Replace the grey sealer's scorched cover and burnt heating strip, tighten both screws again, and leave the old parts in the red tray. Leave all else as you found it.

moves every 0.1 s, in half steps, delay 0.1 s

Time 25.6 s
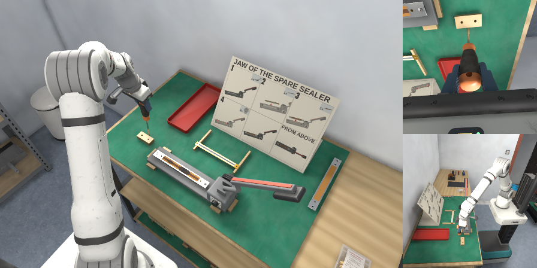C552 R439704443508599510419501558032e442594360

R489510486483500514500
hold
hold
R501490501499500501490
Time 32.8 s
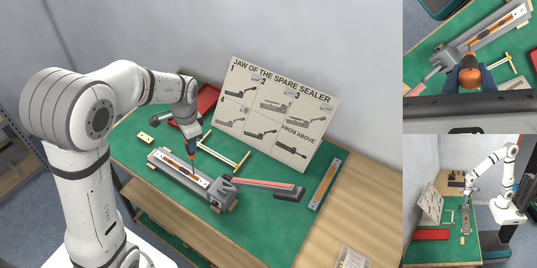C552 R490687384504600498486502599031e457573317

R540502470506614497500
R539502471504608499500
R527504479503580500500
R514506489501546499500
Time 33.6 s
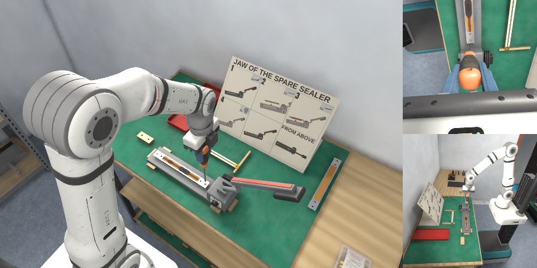C552 R497689379503600499557499582031e459573315

hold
hold
hold
R499500499
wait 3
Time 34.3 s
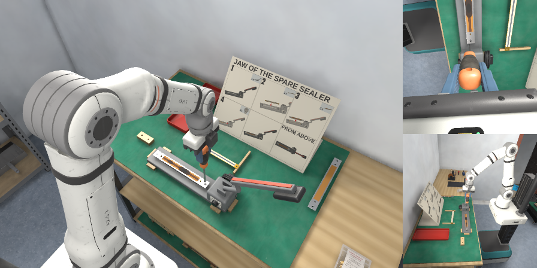C552 R497689379503600499557499582031e459573315

R498516507500504500500
R498532513
R500534511500502500500
R500524503500494500500
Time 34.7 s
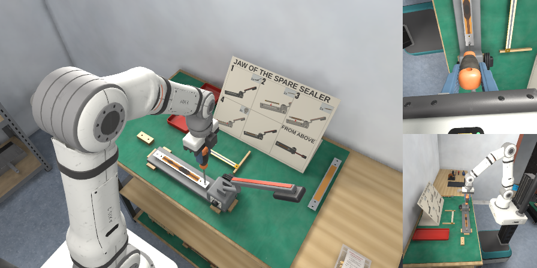C552 R497694381503600498558500581031e461574320

R499512499500456500500
R499506499500414500500
R500506500499392501500
R500506500499388501500
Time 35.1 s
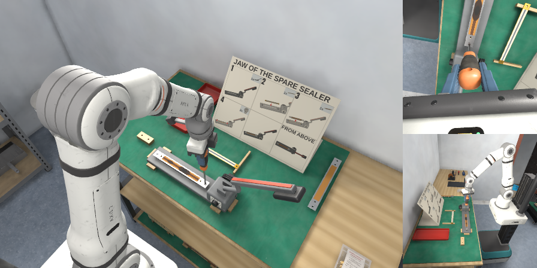C552 R497695380504600500509499600031e461574320

R500506500499388501500
R500506500500388500500
R500506500500388500500
R500506500500390500500
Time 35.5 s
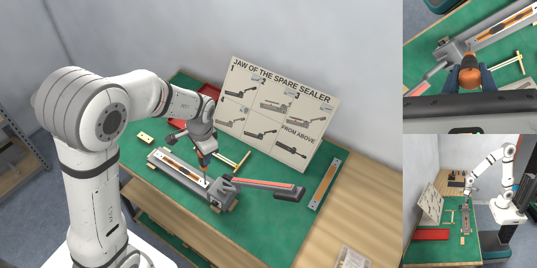C552 R497695380502600503425500566031e461574319

R500506500499390501500
R500506500499388501500
R500506500500388500500
R500506500500388500500
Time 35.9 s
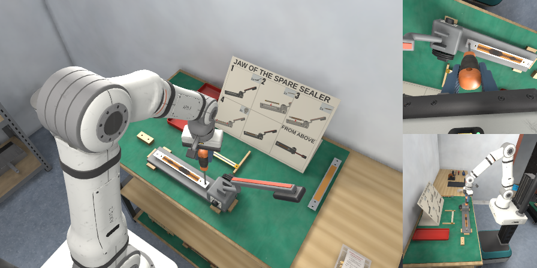C552 R497695380500600503400500500031e461574319

R499506501500388500500
R499506501499388501500
R500506500500388500500
R500506500501390501500
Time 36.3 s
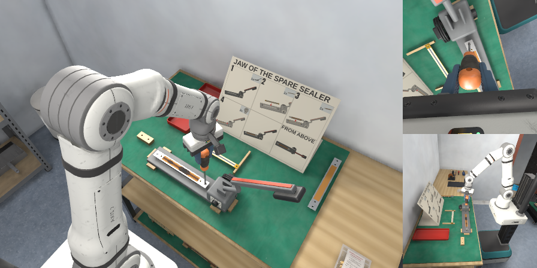C552 R497695380498600501433499426031e462574320

R500506500500390503500
R499506501499388501500
R499506501500388500500
R500506500500388503500
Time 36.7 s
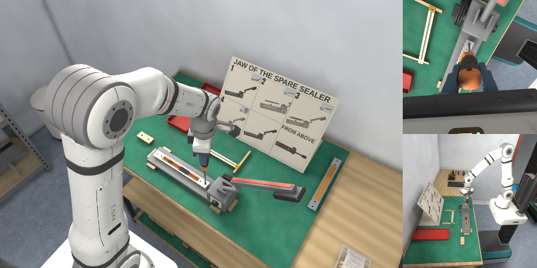C552 R497695380498600498509498400031e463575321

R500506500500388503500
R499506499500396503500
R499506499500434500500
hold
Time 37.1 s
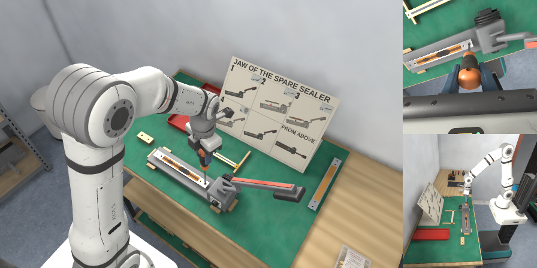C552 R497695380499600497571498430031e462575321

hold
hold
R500496500
R500490500501506501500
R499488499501548501500
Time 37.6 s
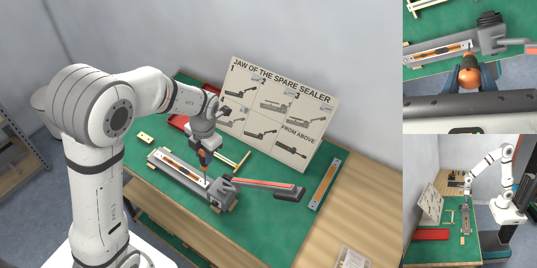C552 R497694381499600497571499429031e462574321

R499494499500592500500
R500498500500610500500
R501500501501614499500
R500500500501614499500
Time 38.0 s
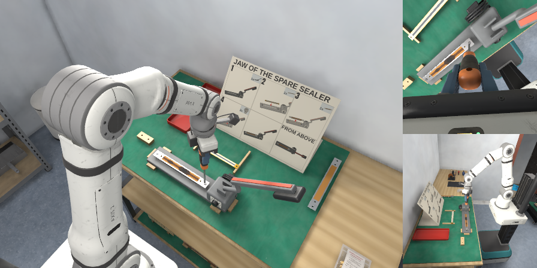C552 R497693380497600499512499401031e462574320

R499500499500614500500
R500500500500616500500
R500498500500616500500
R500498500501616499500
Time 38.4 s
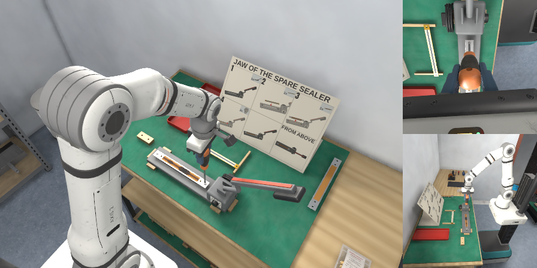C552 R497693380497600502432499427031e462574319

R500498500501614499500
R500500500500614500500
R500500500500616500500
R500500500500616500500
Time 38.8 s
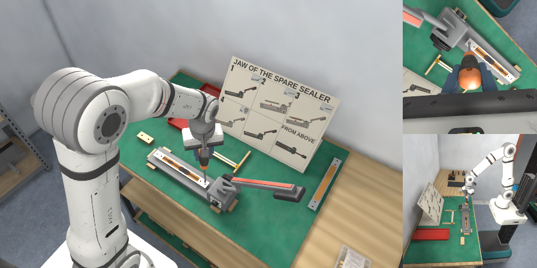C552 R497693380500600503400499504031e461573318

R499498499501616499500
R500498500501616499500
R500500500501614499500
R500500500501614501500
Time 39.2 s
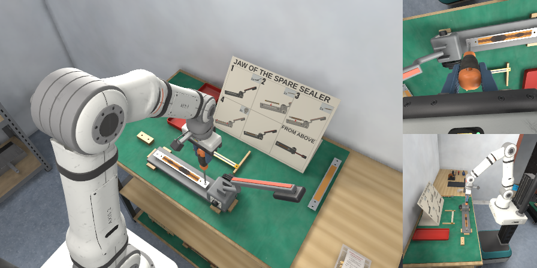C552 R497693380503600502439500579031e460573318

R500500500501616501500
R500498500501616499500
R500500500501616499500
R500500500501616499500
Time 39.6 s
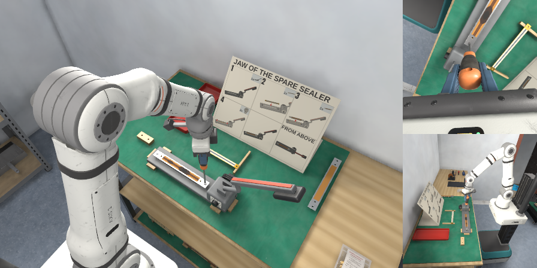C552 R497693380504600500521499598031e460574319

R500500500500608500500
R500506500500566500500
R500514500501516499500
R500512500500456500500
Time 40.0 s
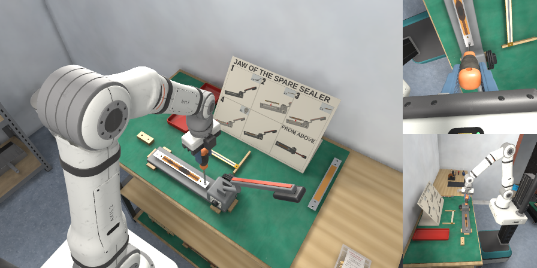C552 R497694380503600498574499568031e461574320

R500504500500408500500
R500504500499388501500
R500504500499384501500
R500506500500382500500
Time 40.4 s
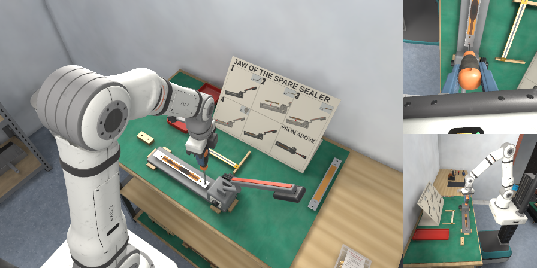C552 R497695380504600500506500600031e461574319

R499506499500382500500
R500506500500382500500
R501506501499384501500
R501506501499384501500
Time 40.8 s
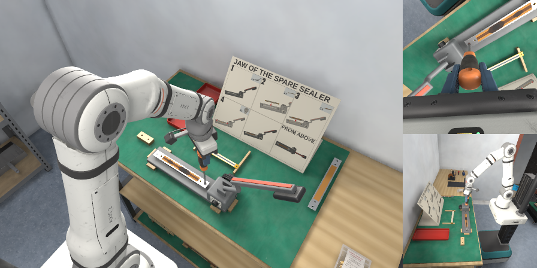C552 R497695380502600503436499576031e461574319

R500506500500382500500
R499506501500382500500
R499506501500382500500
R500506500500382500500
